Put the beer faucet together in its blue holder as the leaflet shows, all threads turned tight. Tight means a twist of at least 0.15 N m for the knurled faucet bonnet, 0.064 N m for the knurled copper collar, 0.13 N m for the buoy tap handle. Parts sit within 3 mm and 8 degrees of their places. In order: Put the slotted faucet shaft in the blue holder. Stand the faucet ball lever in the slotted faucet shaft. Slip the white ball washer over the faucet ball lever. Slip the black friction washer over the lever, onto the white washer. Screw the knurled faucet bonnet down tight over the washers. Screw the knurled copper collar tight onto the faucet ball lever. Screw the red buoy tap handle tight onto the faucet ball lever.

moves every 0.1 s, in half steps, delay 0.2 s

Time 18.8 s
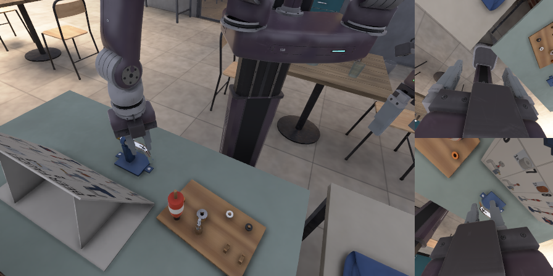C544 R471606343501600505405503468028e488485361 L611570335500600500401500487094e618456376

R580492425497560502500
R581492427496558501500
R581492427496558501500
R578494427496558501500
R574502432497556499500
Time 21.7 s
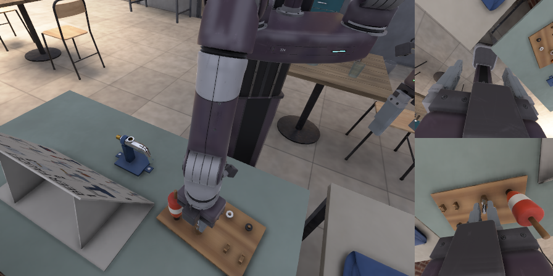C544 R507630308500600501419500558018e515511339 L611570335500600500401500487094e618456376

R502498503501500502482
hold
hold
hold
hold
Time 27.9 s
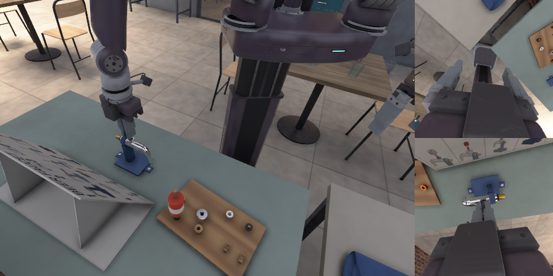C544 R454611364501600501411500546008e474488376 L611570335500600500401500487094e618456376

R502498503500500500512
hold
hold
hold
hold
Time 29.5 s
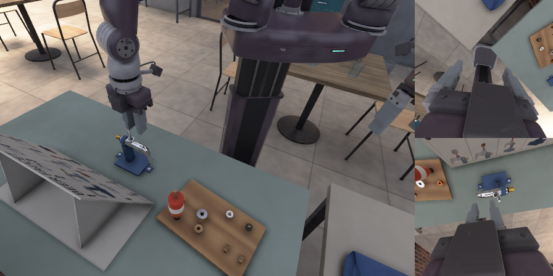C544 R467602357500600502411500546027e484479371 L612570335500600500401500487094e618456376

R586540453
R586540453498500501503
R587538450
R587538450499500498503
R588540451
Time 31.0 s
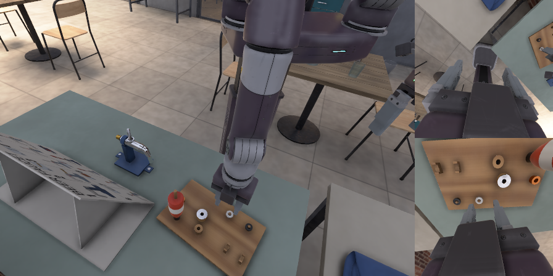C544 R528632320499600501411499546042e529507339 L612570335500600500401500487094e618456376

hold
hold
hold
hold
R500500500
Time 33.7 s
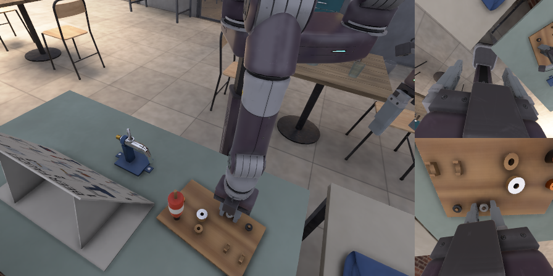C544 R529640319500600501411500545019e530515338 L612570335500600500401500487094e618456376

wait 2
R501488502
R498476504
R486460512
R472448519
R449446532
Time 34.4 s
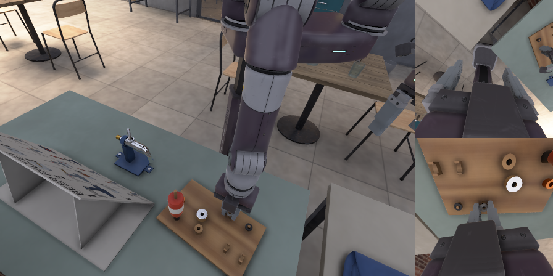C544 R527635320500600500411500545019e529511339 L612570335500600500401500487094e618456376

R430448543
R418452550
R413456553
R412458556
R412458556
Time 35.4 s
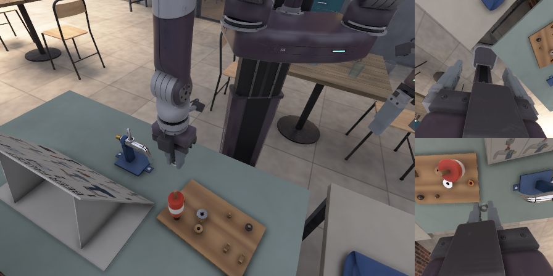C544 R486611344501600500411501545019e495486358 L611570335500600500401500487094e618456376

R414458555
R424464548
R437468539
R456478528
R475488517
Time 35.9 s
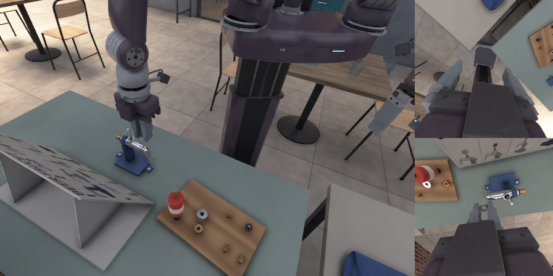C544 R465601356501600500411501546019e484479372 L611570335500600500401500487094e618456376

R491494508
hold
hold
hold
hold
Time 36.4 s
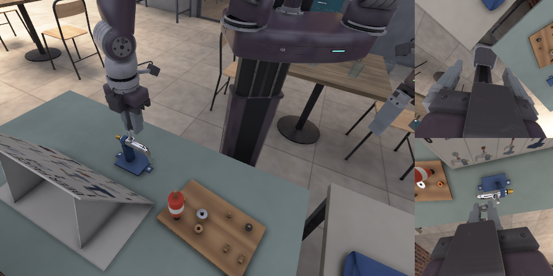C544 R461600358501600501411500545019e482478374 L611570335500600500401500487094e618456376

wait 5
R492500510
R481504518
R472512527
R467516530
R477516523
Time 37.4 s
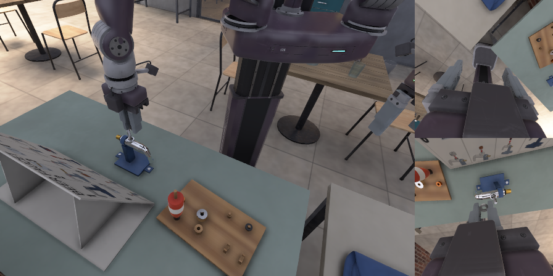C544 R459601360501600500411501546019e480480376 L612570335500600500401500487094e618456376

R489512512
R499506506
hold
hold
hold
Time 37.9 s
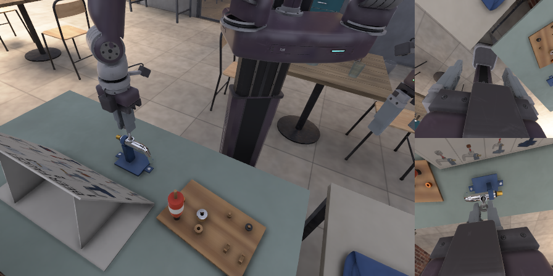C544 R454604364501600501411500545019e477483378 L611570335500600500401500487094e618456376

hold
R501502502
R503506501
R504508502
R502510503
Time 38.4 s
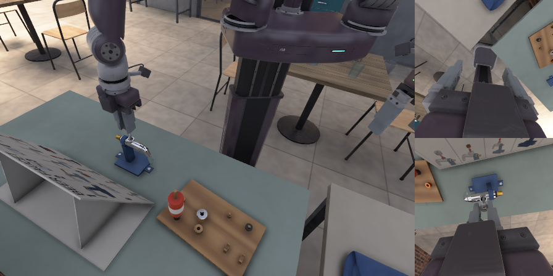C544 R454605364501600501411500545019e476483378 L611570335500600500401500487094e618456376

R501510502
R501508502
R501508502
R502508503
R502508503
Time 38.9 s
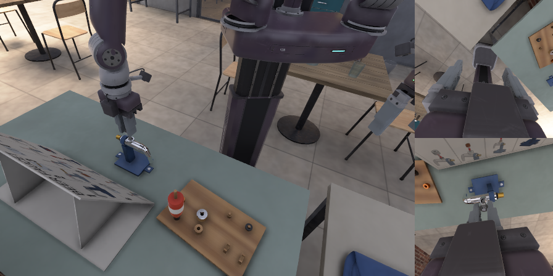C544 R454608364501600501411500545019e475486377 L611570335500600500401500487094e618456376

R503508501
R503510501
R501508502
R501508502
R501508502
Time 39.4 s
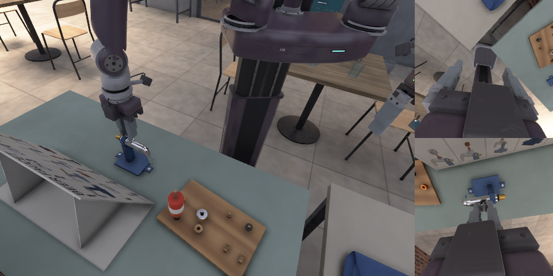C544 R454611364501600501411500545019e475488376 L611570335500600500401500487094e618456376

R502510503
R502508503
R501508502
R501508502
hold
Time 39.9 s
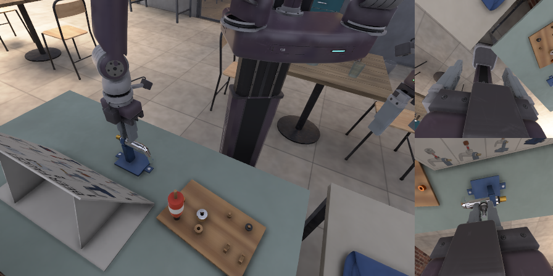C544 R454614364501600500411500545019e474491376 L611570335500600500401500487094e618456376

hold
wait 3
R504498502
hold
hold
hold
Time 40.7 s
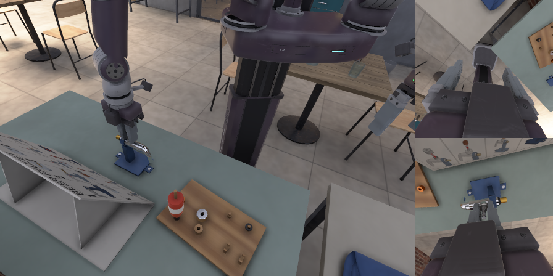C544 R454615364501600500411500545019e474492376 L611570335500600500401500487094e618456376

R502496503500500500512
hold
hold
hold
hold
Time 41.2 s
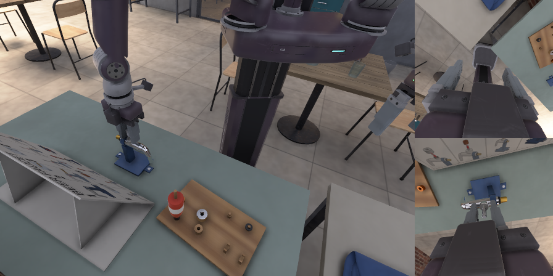C544 R454615364501600501411500545031e474491376 L611570335500600500401500487094e618456376

hold
R501488502
R501474502
R504450502
R506430501
R517430493
R532444483500500500503
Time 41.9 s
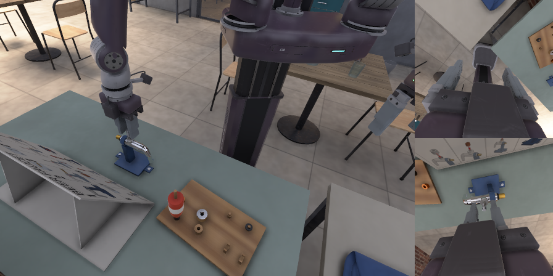C544 R455605364500600500411500546031e477483378 L611570335500600500401500487094e618456376

R553476468
R571506456
R582524450
R590534448
R592536446
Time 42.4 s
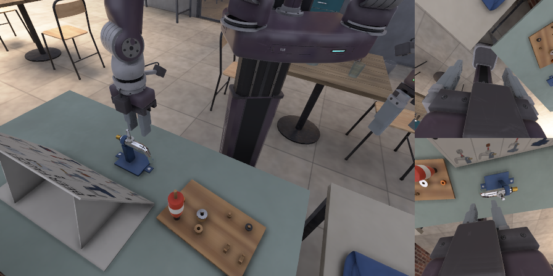C544 R469601355500600501411499546034e487478370 L611570335500600500401500487094e618456376

R592536446499500498504
R593538445
R593538445
R592538446
R592538446
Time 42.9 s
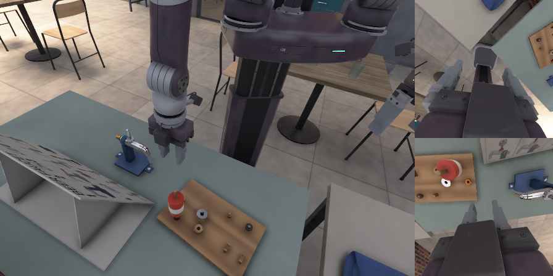C544 R493611340500600502411499546038e501486354 L611570335500600500401500487094e618456376

R593538445
R593536445497500499503
R592536446
R592538446
R592538446
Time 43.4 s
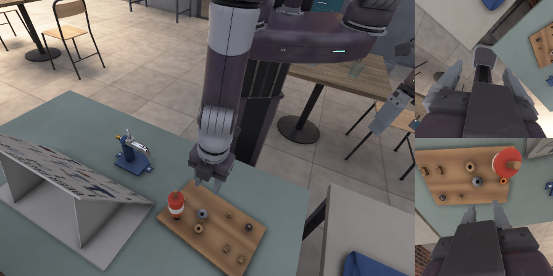C544 R517622325499600501411499546041e520497343 L612570335500600500401500487094e618456376

R590536448
R580530454
R566526462
R545518474
R526510485
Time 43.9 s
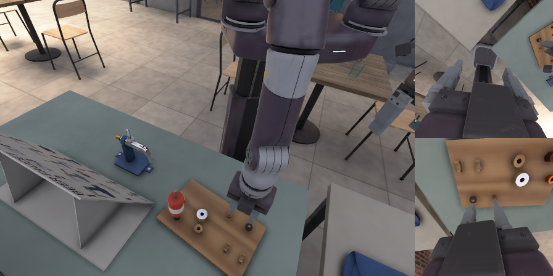C544 R538631313499600501411499546041e537509339 L612570335500600500401500487094e618456376

R511502495
hold
R501500502500500500500
hold
hold
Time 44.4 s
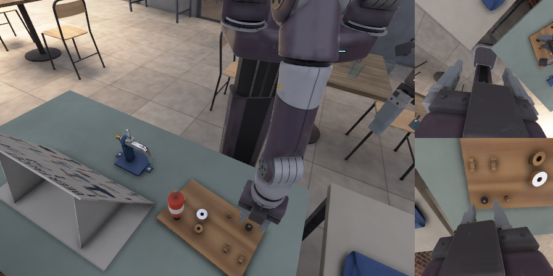C544 R541632310500600501411499546041e539511338 L612570335500600500401500487094e618456376

hold
hold
R498498501
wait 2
R499498503
hold
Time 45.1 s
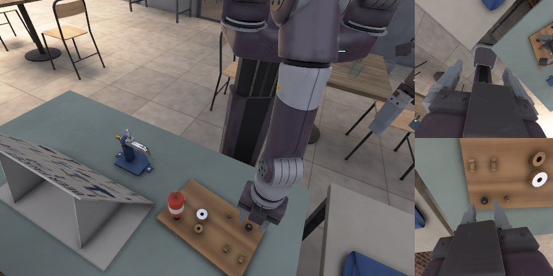C544 R541632310499600501411499546041e539511338 L612570335500600500401500487094e618456376

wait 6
R499506503500500500488
R498516501
R498526501
R500530500
R501524502
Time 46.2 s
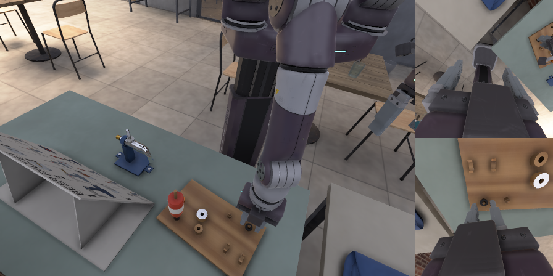C544 R541636310499600501411499546029e539515338 L612570335500600500401500487094e618456376

R501514502
hold
hold
R498498501500500500471
hold
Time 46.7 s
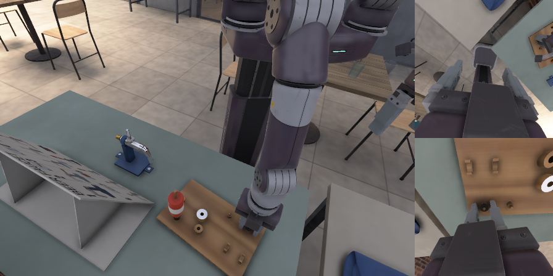C544 R541640310499600501411499546029e539518338 L612570335500600500401500487094e618456376

R501498502
hold
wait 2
R499488503
R496476505
R485460510
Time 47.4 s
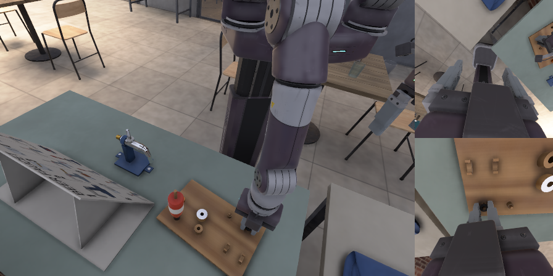C544 R541640310500600501411499546019e539518338 L612570335500600500401500487094e618456376

R469450522500500500500
R446448535
R428452547
R415458554
R410462557
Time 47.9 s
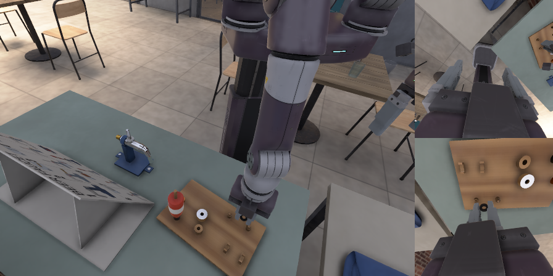C544 R532628315500600500411500546019e531504340 L612570335500600500401500487094e618456376

R408462561
R407462559
R407462559
R408464561
R410464560
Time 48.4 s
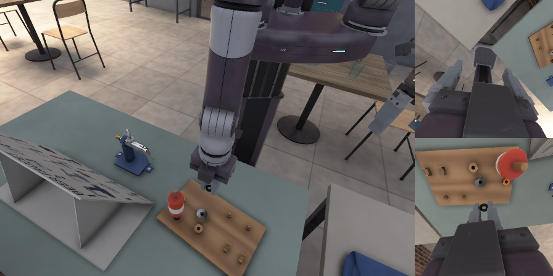C544 R508618330500600500411500546019e511492348 L611570335500600500401500487094e618456376

R409462558
R407460559
R408462561
R410464560
R410464557
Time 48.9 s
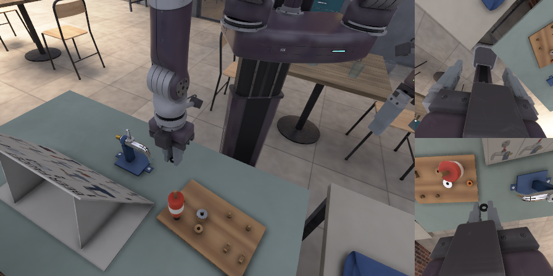C544 R484609345501600500411501546019e493483361 L611570335500600500401500487094e618456376

R419466551
R433472544
R457480530
R475488517
R490494510
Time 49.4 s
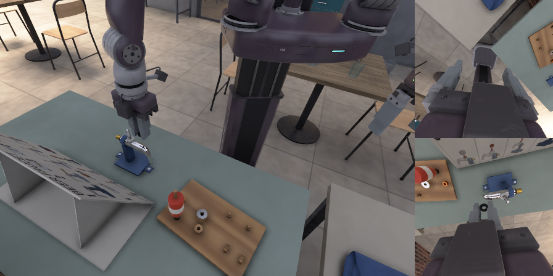C544 R463601357501600500411501546019e483478374 L611570335500600500401500487094e618456376

hold
hold
hold
hold
hold
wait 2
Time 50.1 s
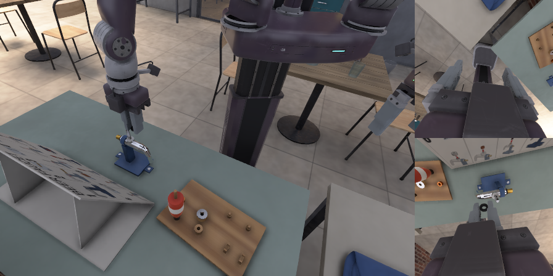C544 R461600359500600501411500546019e482478375 L611570335500600500401500487094e618456376

R493500507
R481504515
R472512522
R467516525
R475516520
R488512511
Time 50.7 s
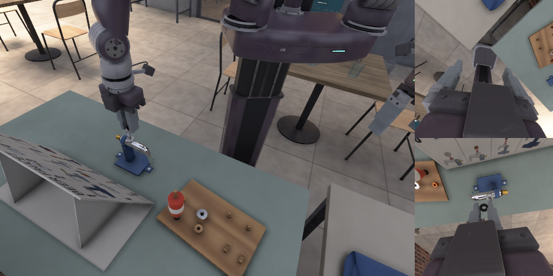C544 R456603362501600501411500546019e478481377 L611570335500600500401500487094e618456376

hold
R503500501
hold
hold
hold
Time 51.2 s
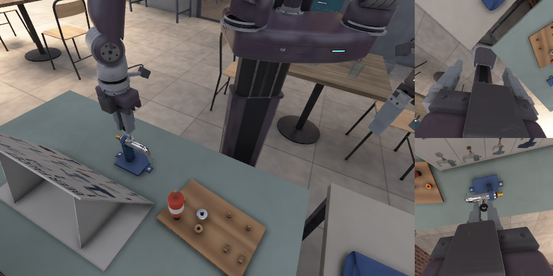C544 R454605363500600501411500546019e477483377 L612570335500600500401500487094e618456376

R499502503
R501506502
R502508503
R504510502
R502510503
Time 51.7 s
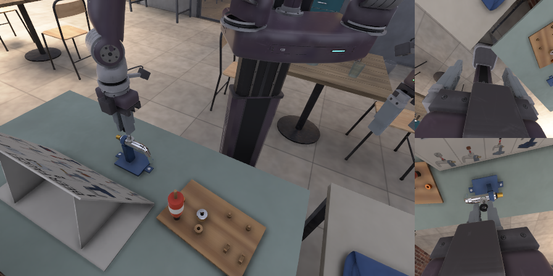C544 R454606363500600501411500546019e476484377 L611570335500600500401500487094e618456376

R502508503
R502508503
R502510503
R502510503
R503508505
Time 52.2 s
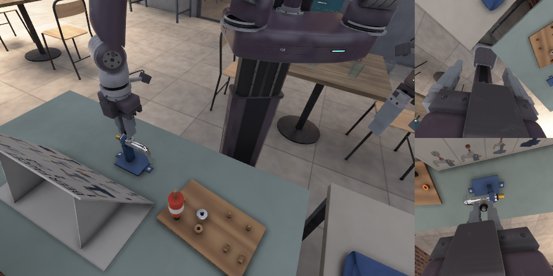C544 R454609363500600501411500546019e475487377 L611570335500600500401500487094e618456376

R503508505
R502508503
R502510503
R502510503
R501510502
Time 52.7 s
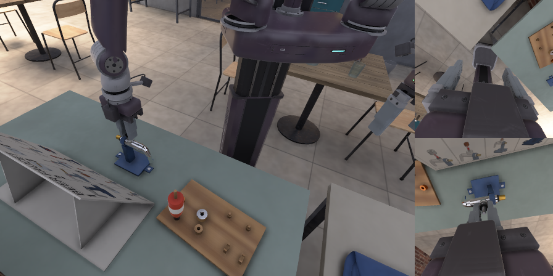C544 R454612364500600501411500546019e475489376 L611570335500600500401500487094e618456376

R501508502
hold
hold
R502498503
hold
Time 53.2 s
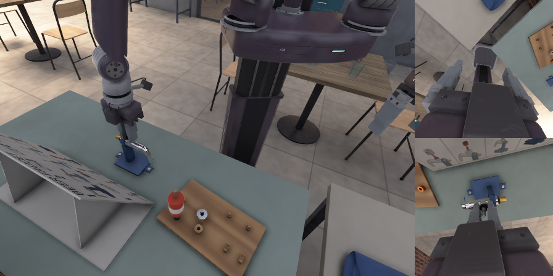C544 R454614364500600501411500546019e474491376 L611570335500600500401500487094e618456376

hold
hold
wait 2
R501498502500500500512
hold
hold
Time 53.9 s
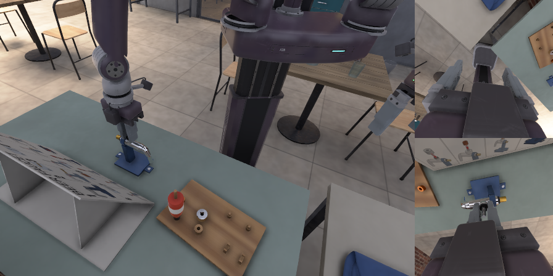C544 R454614364500600501411500546029e474491376 L611570335500600500401500487094e618456376

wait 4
R504498502
hold
hold
hold
R502486503
R502474503
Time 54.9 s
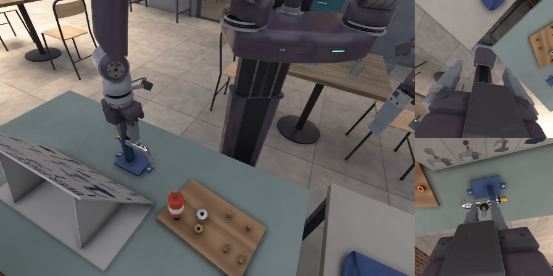C544 R454614364500600501411500546031e474491376 L611570335500600500401500487094e618456376

R501452502
R504434499500498500503
R513428494500486500500
R521436485500470500503
R538458471499448498500
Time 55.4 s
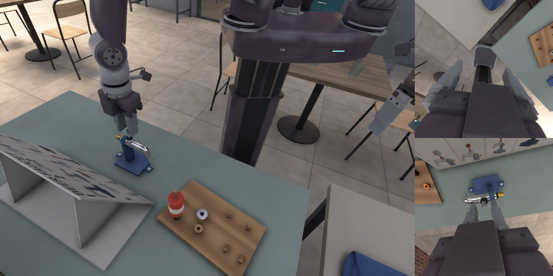C544 R455603364500600501410500544034e479480378 L611570335500600500401500487094e618456376

R552482459499428498503
R561500451500412500500
R565510446500406500500
R569514445500404500500
R572514446500402500505
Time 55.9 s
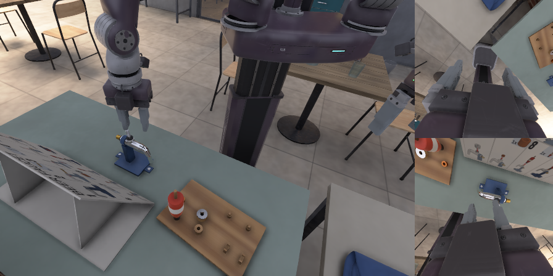C544 R467597353500600501401500485040e488475370 L611570335500600500401500487094e618456376

R570512447499400498500
R569514445499402498503
R569514445499402498500
R569514445499402498503
R571514444499402498500
